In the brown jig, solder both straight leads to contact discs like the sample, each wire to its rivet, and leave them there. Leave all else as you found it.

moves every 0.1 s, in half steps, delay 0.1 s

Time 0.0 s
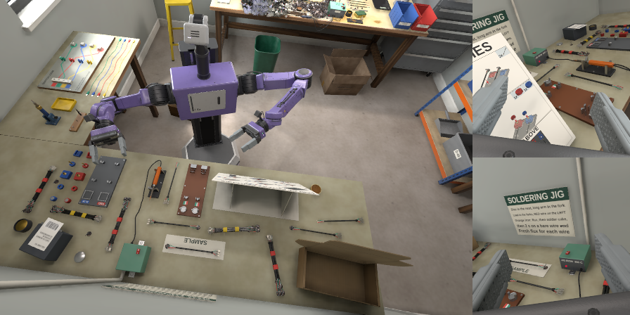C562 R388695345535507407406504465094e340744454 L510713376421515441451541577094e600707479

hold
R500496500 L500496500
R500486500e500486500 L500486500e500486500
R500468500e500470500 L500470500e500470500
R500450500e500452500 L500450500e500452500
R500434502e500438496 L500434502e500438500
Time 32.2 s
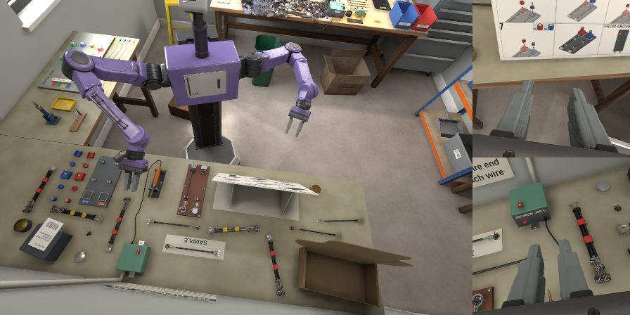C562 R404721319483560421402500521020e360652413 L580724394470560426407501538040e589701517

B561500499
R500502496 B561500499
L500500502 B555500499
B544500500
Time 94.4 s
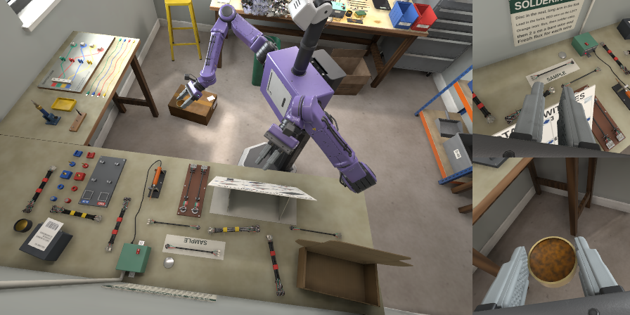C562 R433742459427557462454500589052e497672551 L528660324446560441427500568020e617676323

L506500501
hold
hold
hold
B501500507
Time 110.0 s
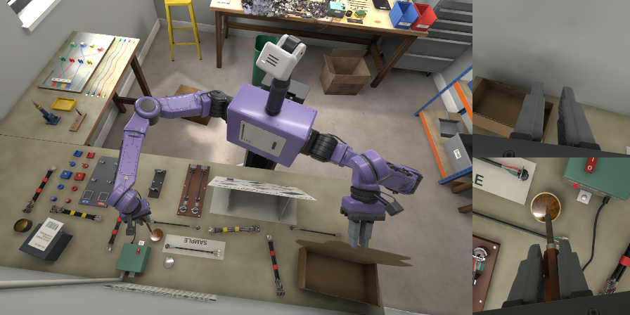C562 R418736296506599487408500461020e422672386 L590660264499560420400500501020e657676322

hold
hold
R500516503
R500534506501500501500
R501550510
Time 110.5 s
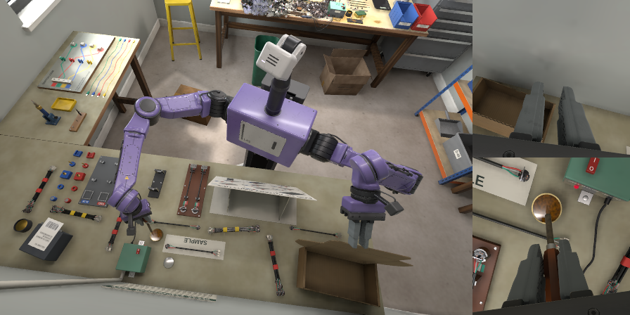C562 R419737296506599487408500461020e422673386 L591660264499560420400500501020e657676322

R501554510504500502500
R502548509
R502538509
R503522506
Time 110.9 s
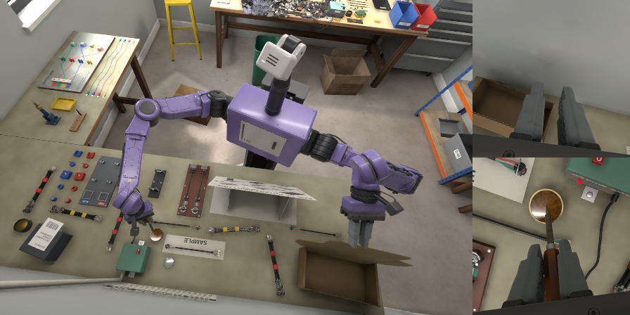C562 R419745297505599489408500461020e422676386 L590660264499560420400500501020e657676322

R501512504
hold
hold
hold
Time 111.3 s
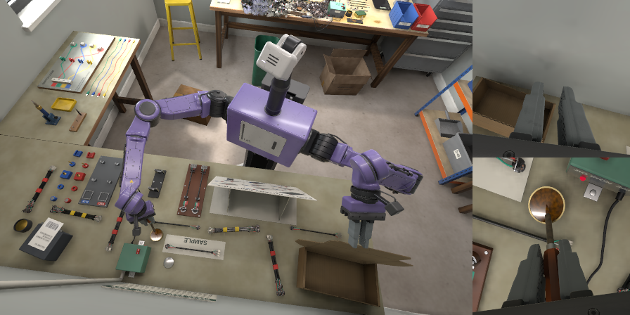C562 R419747298505599488408500461020e421676387 L591660265499560420400500501020e657676322

hold
hold
R503488497
R509472489500500500500
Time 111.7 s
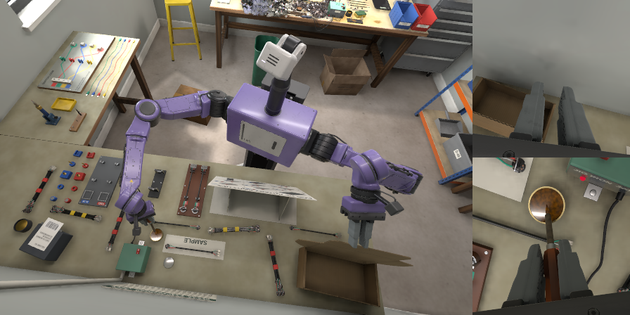C562 R419747298505599488408500461020e421676387 L591660265499560420400500501020e657676322

R523454466494500497500
R539446439487500495500
R553460416482500492500
R562484405478500491500
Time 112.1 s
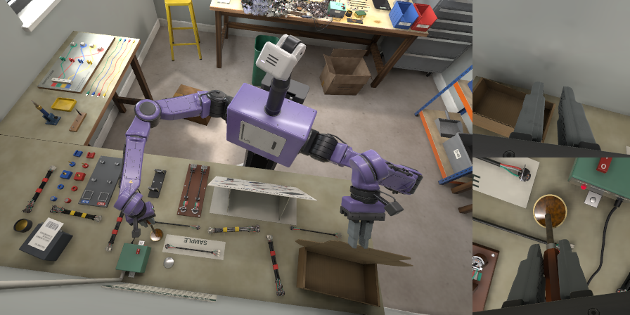C562 R422741293506599485408500461020e424675383 L590660265499560420400500501020e657676322

R561518404478500491500
R555544412479500492500
R546554428482500492500
R533556448486500494500
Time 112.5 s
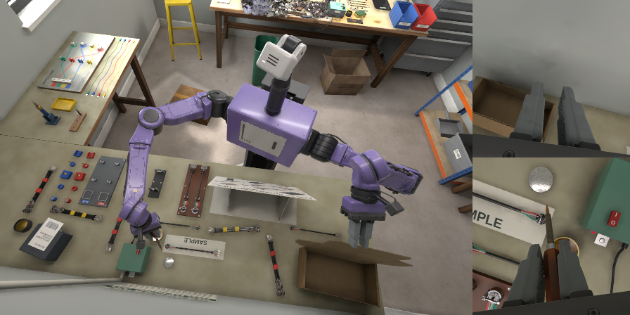C562 R431743279511596475408500460020e427679375 L591660264499560420400500501020e657676322

R523548468
R513540482
R506526492497500500500
hold
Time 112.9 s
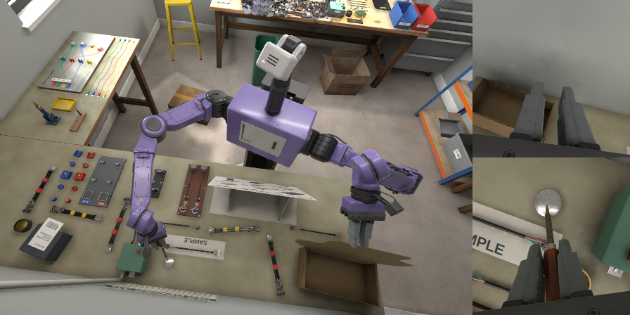C562 R435750274513595471408501460020e429683372 L591660264499560420400500501020e657676322

hold
hold
hold
hold
